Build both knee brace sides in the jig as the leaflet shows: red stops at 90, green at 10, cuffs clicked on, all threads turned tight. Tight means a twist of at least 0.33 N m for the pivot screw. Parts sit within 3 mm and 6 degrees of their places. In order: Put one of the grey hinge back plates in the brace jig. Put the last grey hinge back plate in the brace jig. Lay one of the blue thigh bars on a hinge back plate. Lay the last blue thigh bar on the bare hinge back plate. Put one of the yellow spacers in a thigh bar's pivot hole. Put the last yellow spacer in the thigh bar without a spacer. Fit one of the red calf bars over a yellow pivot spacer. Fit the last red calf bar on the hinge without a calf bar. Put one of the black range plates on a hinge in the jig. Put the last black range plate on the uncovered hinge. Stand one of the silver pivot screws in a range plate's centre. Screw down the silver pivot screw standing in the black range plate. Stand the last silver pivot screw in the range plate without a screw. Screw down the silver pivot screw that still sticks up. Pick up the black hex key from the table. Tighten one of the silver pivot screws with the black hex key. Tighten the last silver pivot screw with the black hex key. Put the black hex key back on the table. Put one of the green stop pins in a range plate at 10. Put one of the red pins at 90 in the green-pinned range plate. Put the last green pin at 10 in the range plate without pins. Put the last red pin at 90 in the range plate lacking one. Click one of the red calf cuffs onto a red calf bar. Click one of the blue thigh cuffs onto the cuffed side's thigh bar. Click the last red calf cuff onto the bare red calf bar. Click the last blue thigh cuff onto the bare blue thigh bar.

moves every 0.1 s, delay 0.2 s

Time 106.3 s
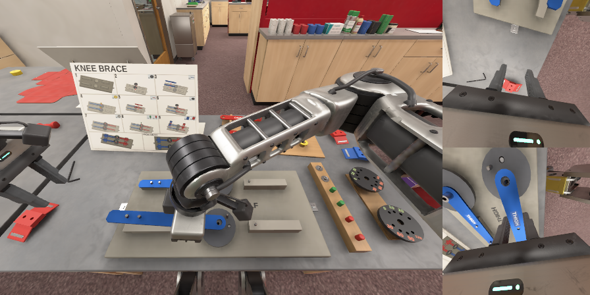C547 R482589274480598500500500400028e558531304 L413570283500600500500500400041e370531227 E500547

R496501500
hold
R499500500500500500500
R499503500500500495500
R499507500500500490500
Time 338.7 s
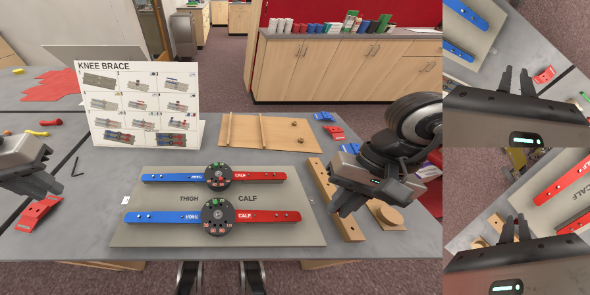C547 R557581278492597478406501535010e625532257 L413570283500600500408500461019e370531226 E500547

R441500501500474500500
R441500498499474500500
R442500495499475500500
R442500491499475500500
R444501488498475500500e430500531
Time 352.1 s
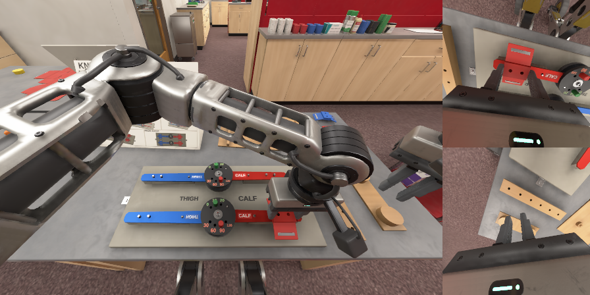C547 R588570282500600500436500577018e630527225 L537589278500600500400500501051e470523300 E500547

L500504501
L500503500
hold
hold
L500504500
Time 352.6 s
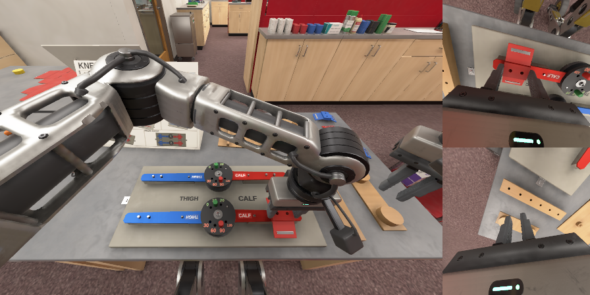C547 R588570283500600500436500577018e630527225 L537591279499600500400499500051e470523300 E500547

L500506500
L500507500
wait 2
L500509500
L500511500
L500514500
L500515501
L500514501
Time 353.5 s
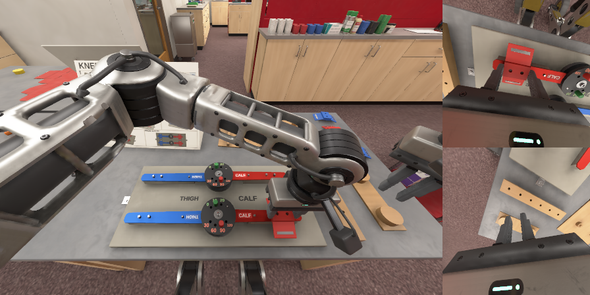C547 R588570283500600500436500577018e630527226 L537592279499600500400499500052e470524301 E500547

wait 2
L500508501
L500502501
L500500501
L500498501
hold
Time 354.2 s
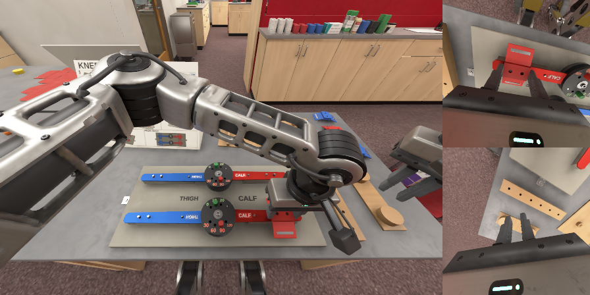C547 R588570282500600500436500577018e630527225 L537592279499600500400499500051e470524300 E500547

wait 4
L500499500
hold
hold
L500502500
L500505500
hold
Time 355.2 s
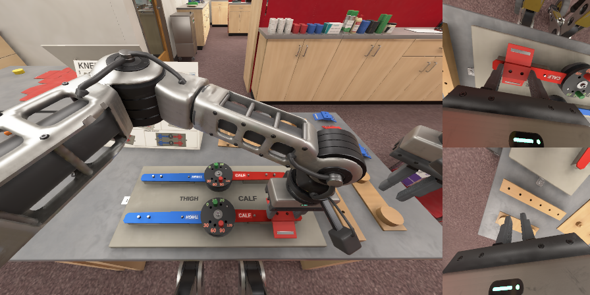C547 R588570282500600500436500577018e630527225 L537592279500600500400500500051e470524300 E500547

hold
L500503501
L500501501
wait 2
L500501500500500500521
hold
L500501500
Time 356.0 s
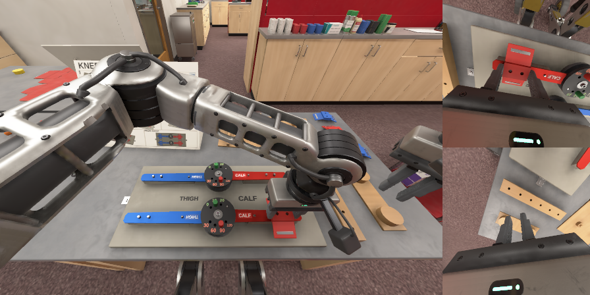C547 R588570282500600500436500577018e630527225 L537592279499600500400499500051e470524300 E500547

hold
L500501500
L500502499
L500502499500501499500
hold
L500500500
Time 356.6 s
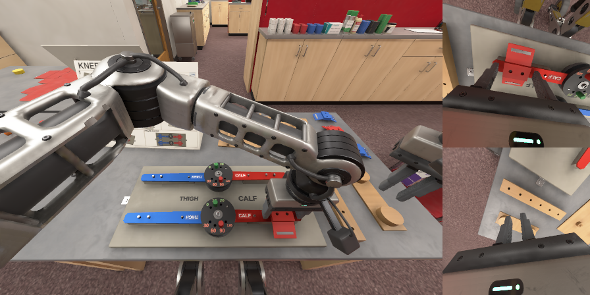C547 R588570282500600500436500577018e630527225 L537593279499600500400499500072e470524300 E500547

hold
L500500500500500500460
L500500500500500500460
L500500500500500500460
L500500500500500500490
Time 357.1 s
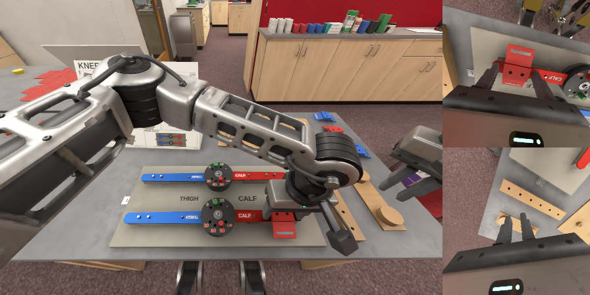C547 R588570282500600500436500577018e630527225 L537593279500600500400500501052e470524300 E500547

L500500500500500500490
L500500500500500500490
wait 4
L500502500
L500504500
L500505500
hold
hold
L500507500
L500510500
L500512500
L500514500
L500515500
hold
hold
L500514500500500500500
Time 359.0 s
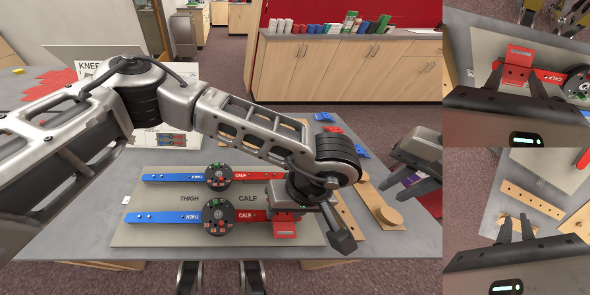C547 R588570283500600500436500577018e631527226 L538593279500600500400500501051e470525301 E500547

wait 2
L500508500
L500503500
L500500500
L500498500
hold
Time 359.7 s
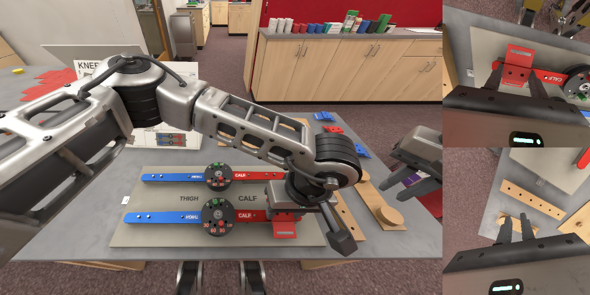C547 R588570282500600500436500577018e630527225 L537593279500600500400500501051e470524300 E500547

hold
hold
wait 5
L500502500
L500504500
L500503500
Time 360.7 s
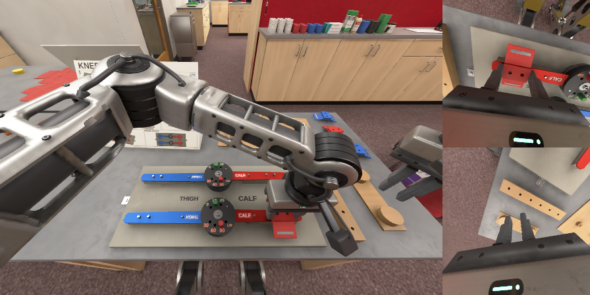C547 R588570282500600500436500577018e630527225 L537593279500600500400500501051e470524301 E500547

hold
hold
L500503500500500500511
hold
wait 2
R502501503500501500540 L500501500
